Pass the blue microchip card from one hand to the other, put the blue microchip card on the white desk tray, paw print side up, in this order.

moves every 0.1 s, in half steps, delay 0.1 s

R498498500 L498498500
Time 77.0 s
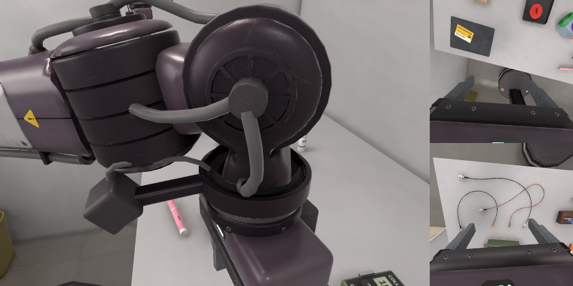C528 R506564286500600500465500594110e420522311 L447536469500600500535500406110e381439492

R497500505500498500500
R495500511500494500500
R491504523500486500500
R487506538500478500500
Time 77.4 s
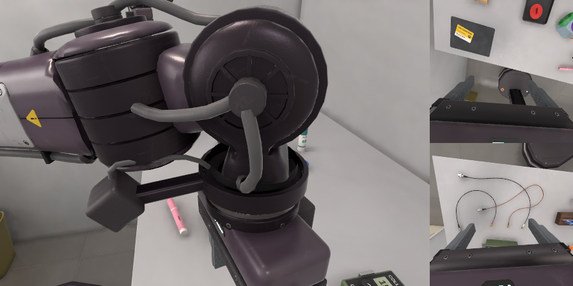C528 R506565288500600500460500592110e419522312 L447536469500600500535500406110e381439491

R485508551498472500500
R484510559498468500500 L496500501
R483512563498466500500
R483514563498466500500
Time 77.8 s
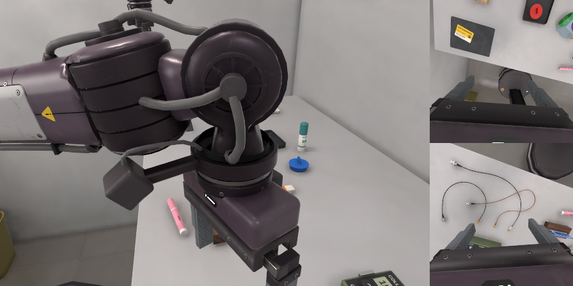C528 R503568301500600498440501580110e414525316 L447536469500600500535500406110e381439491

R483514563500464500500
R483512563500464502500
R483512563500466502500
R483512563500466500500 L498498498
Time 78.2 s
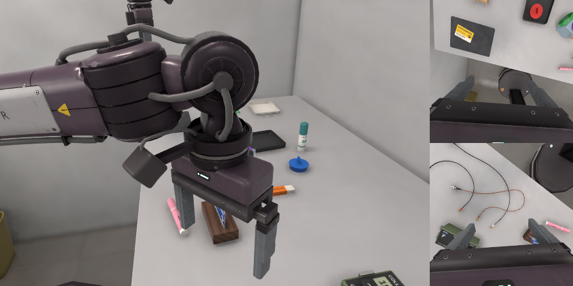C528 R500571315499600498421501561110e410526320 L447536469500600500535500406110e381439491

R483512561498466500500
R483512561498464500500
R485514563500464500500
R485514563500466502500
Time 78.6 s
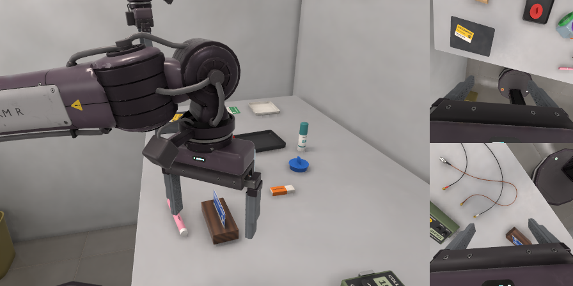C528 R496574329500600496407502537110e407527322 L447536469500600500535500406110e381439491

R483512561498466502500
R483512561498464500500
R483514561500464500500
R484512561500466500500
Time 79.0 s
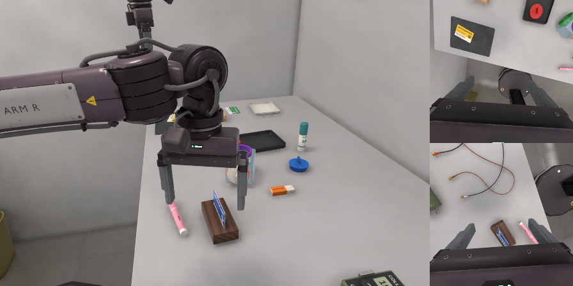C528 R493577343500600495401501511110e406527324 L447536469500600500535500406110e381439491

R485512563500466500500
R485512563500464502500
R484512557500468502500
R487510548500472500500
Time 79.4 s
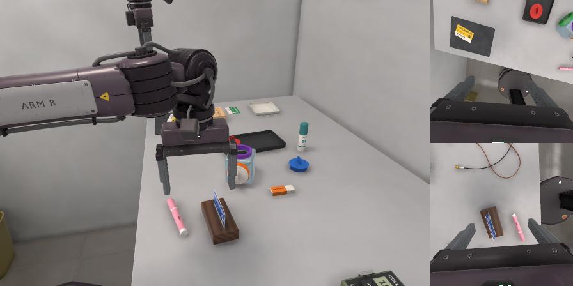C528 R491580355501600494401500487110e407527325 L447536469500600500535500406110e381439491

R489506538500478500500
R493504523500486500500
R495502511500492500500
hold
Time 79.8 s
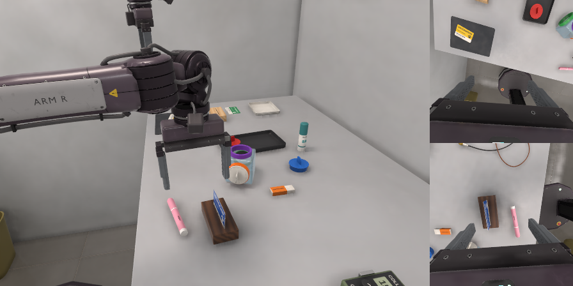C528 R489581363502600494404500473110e408526326 L447536469500600500535500406110e381439491

hold
R498498498
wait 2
R495498497
hold
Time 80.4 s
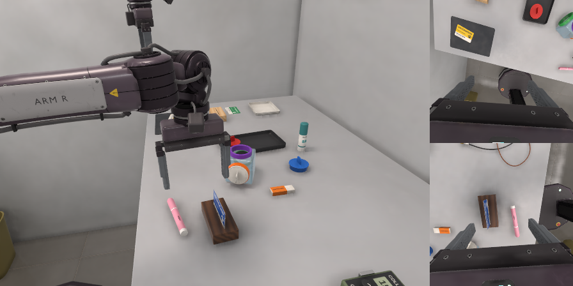C528 R489581363502600494404500473110e408526326 L447536469500600500535500406110e381439491

hold
R500498498500500500460
R504504499500500500460
R510512501500500500460
R521522503
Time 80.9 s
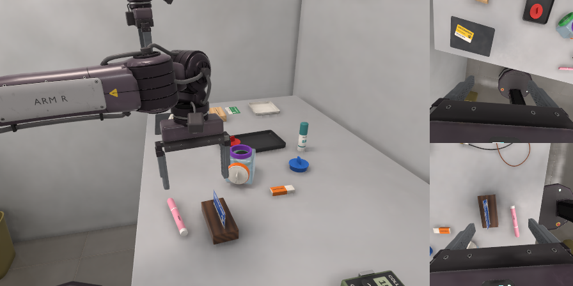C528 R489582363501600494404500473110e410526326 L447536469500600500535500406110e381439491

R531530504
R533538503502502498460
R533542503502502498460
R525540503500500500460
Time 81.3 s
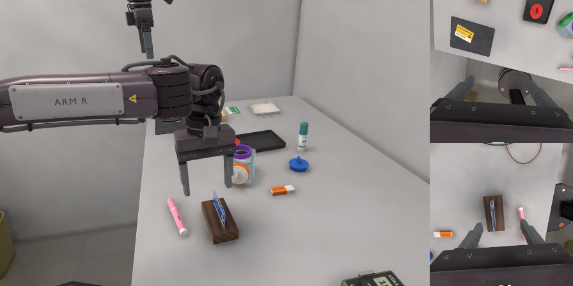C528 R496590364502600494404500473070e418523326 L447536469500600500535500406110e381439491

R514536498500500500460
R506530497500500498473
R500522498
R498516498502500500500
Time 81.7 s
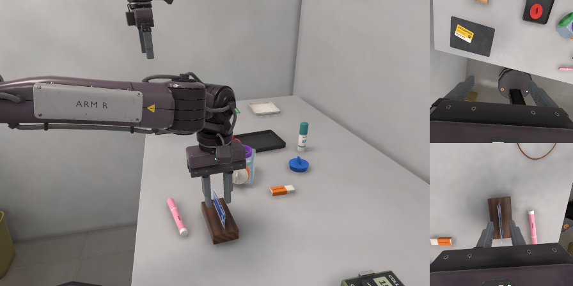C528 R499597364501600493404500473026e422521326 L447536469500600500535500406110e381439492

R498510498
R498502498
R498500498
R498498498500500500474
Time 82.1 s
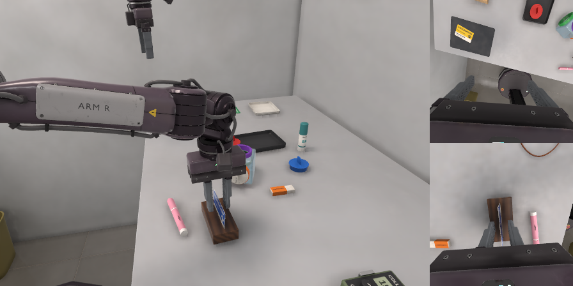C528 R499600364502600494404500473026e423521326 L447536469500600500535500406110e381439492

R498498498
hold
hold
hold
hold
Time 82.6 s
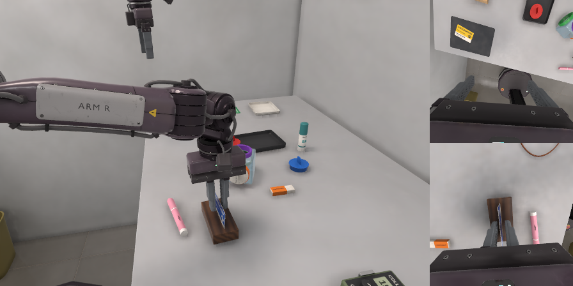C528 R499600364501600494404500473007e423521326 L447536469500600500535500406110e381439491

hold
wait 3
R498492498
R498484498500500498500 L497498496498502498500
R496472499 L499500492494502499500
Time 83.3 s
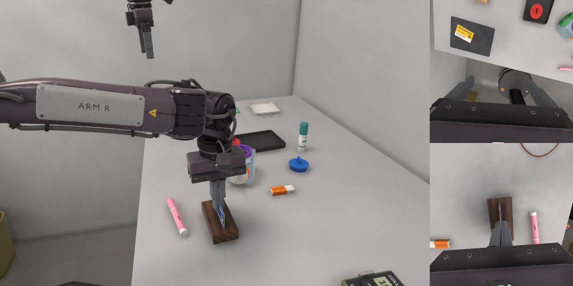C528 R499599365502600494404500473000e422521326 L447536469500600500534500406110e381439492

R495462497 L499500490490504499500
R496454501502500500500 L499500490488504498500
R495452505504498497500 L498498488488504498500
R490458512509496493500 L500498488486506498500
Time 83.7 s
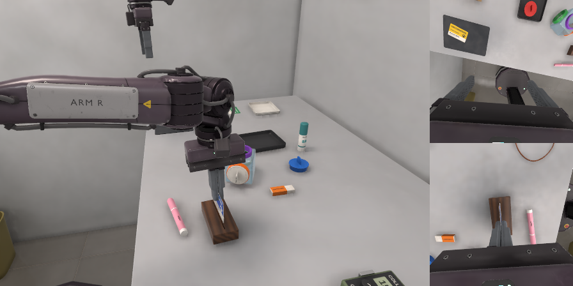C528 R499590365503600495404501473000e418523326 L447536468501600492532492406110e379440493

R484464518516494488500 L500500488486506498500
R479472525522492483500 L498500488488506500500
R476476530525490480500 L498498486488506500500
R474478530525490480500 L500500486486504498500
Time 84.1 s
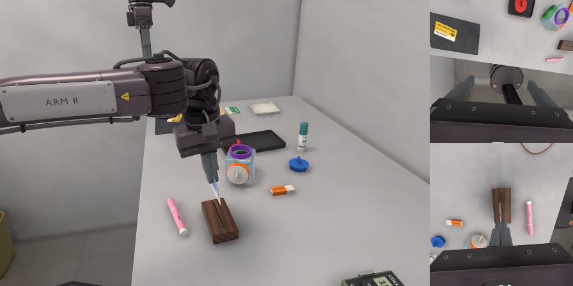C528 R495583370514599508406516469000e407527324 L447536465501598481527482405110e378442494

R474478532525490478500 L500500486486504498500
R475478534527490478500 L500500488486506498500
R474478532527490480500e448508487 L500498488486506498500
R474478532527490480500e450506487 L498498486488504500500
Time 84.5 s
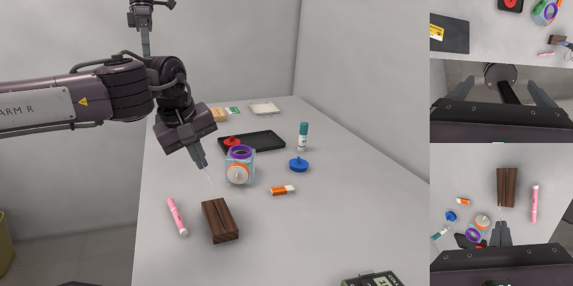C528 R491579377526593526412534467000e398529321 L448537463501596472524472407110e377443494

R474476532527490478500e453502481 L498500486488504500500
R474476530527490478500 L500500486486506498500
R472476532527490478500 L500498486486506498500
R472474532527490478500 L500498488488506498500
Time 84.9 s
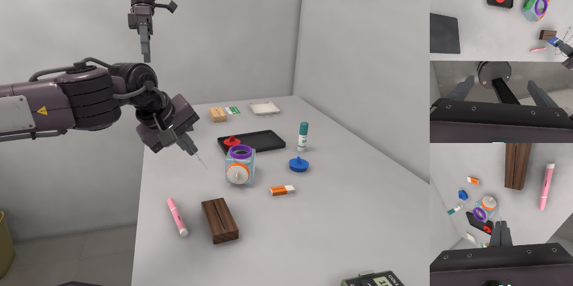C528 R484573385539578549423557471000e384529315 L448537460501592460519461410110e377445495

R472474530527490478500 L500500488488506498500
R472474530527490478500 L500498486486504500500
R470474531527490480500e465496499 L500498486486504500500
R470472531529490480500 L498498486488506498500
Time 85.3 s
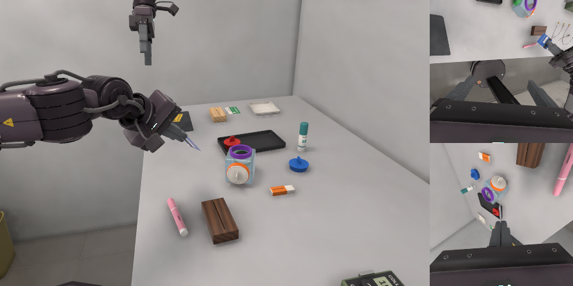C528 R479568391546562564434572477000e377528313 L448537458500588452516453413110e377447495

R470472529527490478500 L498498488488506498500
R470472529527490478500 L498498488486504498500
R470472529527490478500 L500498486486504498500
R470472529527490478500 L500498488486506500500
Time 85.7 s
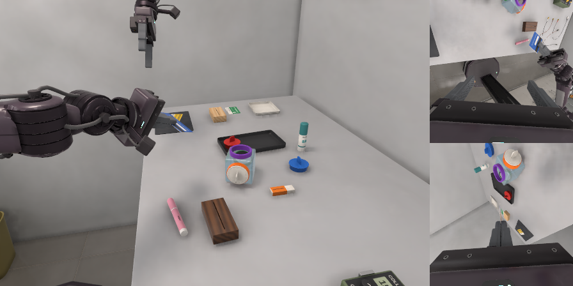C528 R472561399549536580451586491000e369527312 L448537456498582442511443419110e378449495

R470472529527490478500 L500498486488506500500
R467472527527490480500 L500498486488504498500
R467472525527490480500 L498498486486504498500
R467472525527490478500 L498498488486506498500
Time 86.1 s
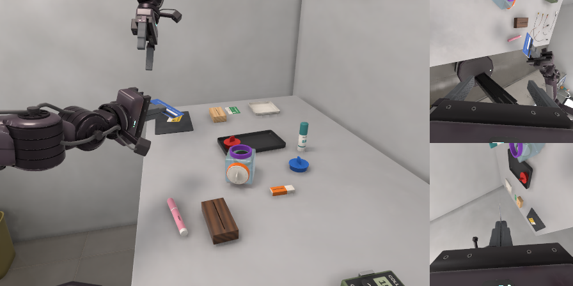C528 R466555406546511588465594506000e369527312 L449536453497575434508435425110e380451494

R467472525527490478500e518504510 L498498488488506498500
R467470525527490478500e522506513 L498498488488506500500
R467470525527490478500 L498498486486506500500
R467472525527490478500 L500496486486504498500
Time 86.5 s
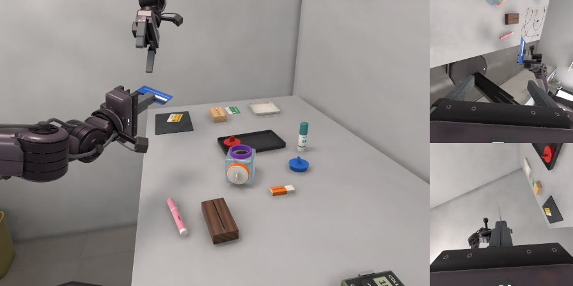C528 R459549412539486591481595524000e372528313 L448536451494568427504427432110e383453493

R465472523527488478500 L500496488488504498500
R465472523527488478500 L498498488488506498500
R467472521527490478500 L498498488486506500500
R468474519523492480500 L498498488488504500500
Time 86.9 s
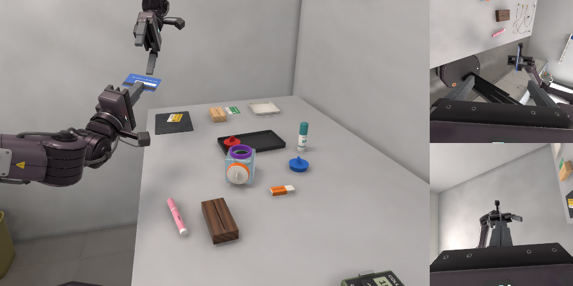C528 R452544418529464589492592539000e379529314 L449536450492561421500421439110e384454492

R474480516520492485500 L498498488490504499500
R479484511515494490500 L497496490492504499500
R486490504509496493500
R492494499 L497498496
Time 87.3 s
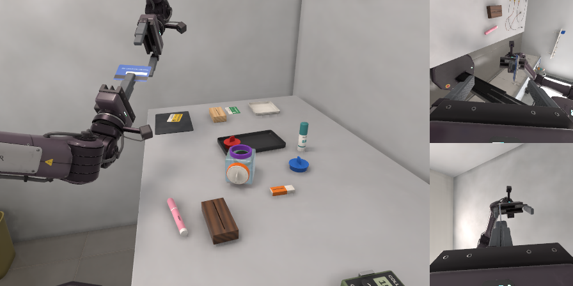C528 R446540422519447583501585553000e389529317 L449536448489554417498416446110e387456490

hold
hold
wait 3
L497498494
hold
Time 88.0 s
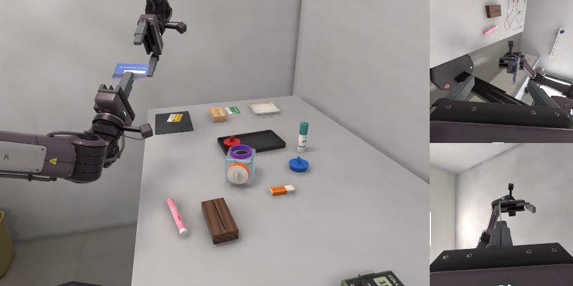C528 R446539422518447583501584554000e389529317 L449536448489554417498416446110e387456490

L497498494
hold
L497498496
hold
L497496492500500500460
L498494484500500500460
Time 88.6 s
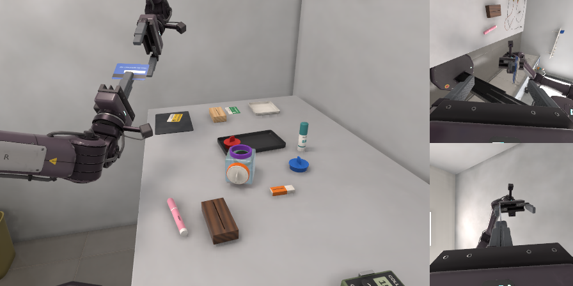C528 R446539422518447583501584554000e389529317 L448536447489554417498416446110e387456490

L496494472500500500460
L494492456500500500460e493502505
L492492445500500500460
L493492438500500500460
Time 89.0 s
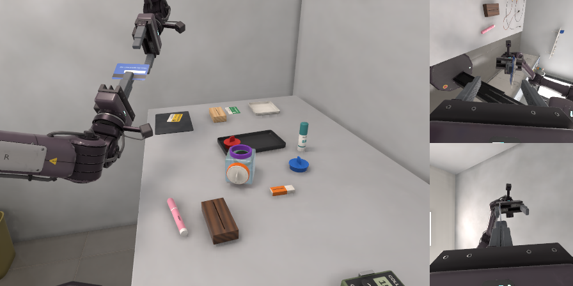C528 R446539422518447583501584554000e389529317 L448535440489554417498416446070e384456492

L493496440500500500462
L495502448
L494508458
L495510468
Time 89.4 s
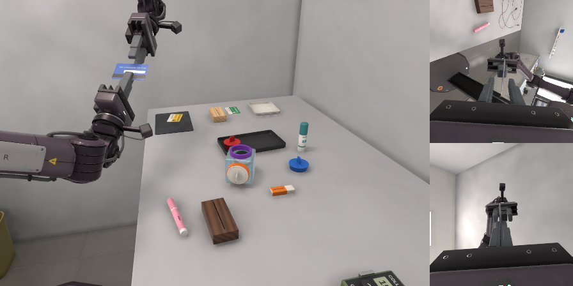C528 R446539422518447583501584554000e389529317 L447535430489554417499416446027e383459492

L495510479
L496506484
L497502490
L499500494
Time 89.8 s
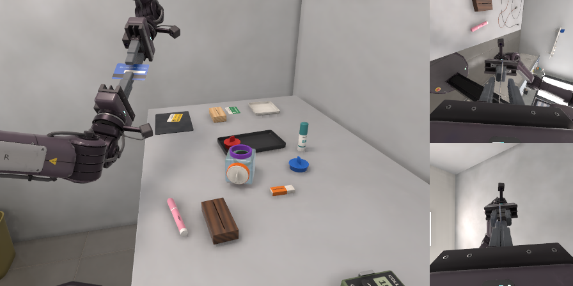C528 R446539422518447583501584554000e389529317 L446537425489554416498416446027e383462492

hold
hold
L498498498500500500474
hold
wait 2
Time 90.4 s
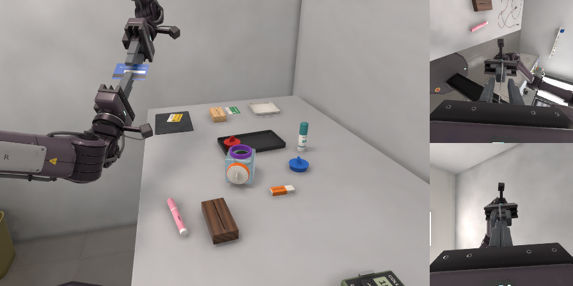C528 R446539422518447583501584554000e389529317 L446537425489554416498416446027e383462492

hold
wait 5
R498500498500500500530
hold
hold
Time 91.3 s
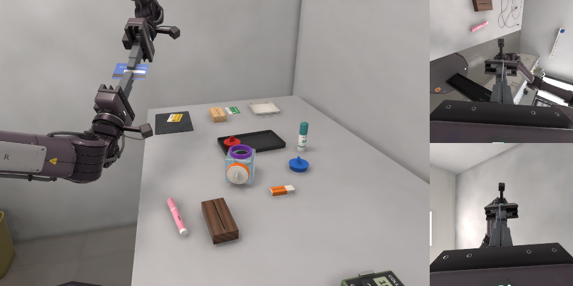C528 R446539422518446583501584554000e389529317 L446537425489554417499416446000e383462492

hold
hold
hold
hold
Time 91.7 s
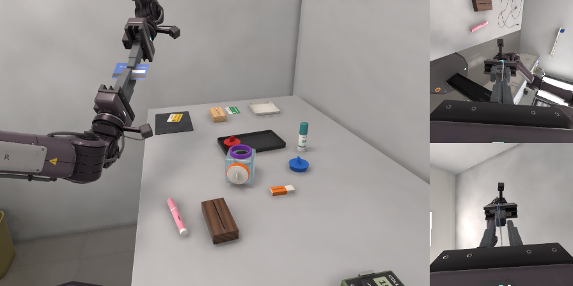C528 R446539422518447583501584554030e389529317 L446537425489554416498416446000e383462492

R499498496
R499500492500500500540
R496504488500500500540
R495510477500500500540
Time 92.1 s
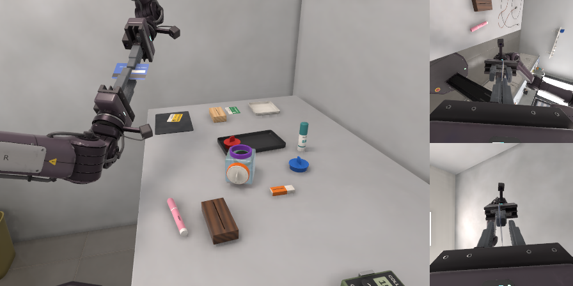C528 R446540421518447583501584554030e389529316 L446537425489554416498416446000e383462492

R491520463500500500540
R489530449502500498540
R487538437502500498540
R488540433500500500540
